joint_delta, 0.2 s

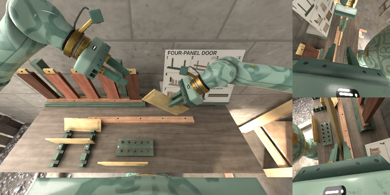R joints 97 57 -98 123 -92 57 -46, 399 -107 243, 0 61 -79, 100 0 -1, 13. L joints 82 47 -54 122 -99 87 -42, 397 70 390, 1 -71 -71, -100 0 -1, 35. Torso joints 330. Base. Head 0 51. Camera 145 0 599, 62 0 -78, 0 -100 0

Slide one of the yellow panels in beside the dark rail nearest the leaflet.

R475456530504502445562487 L500500500500500500501500 B500500500 E499499
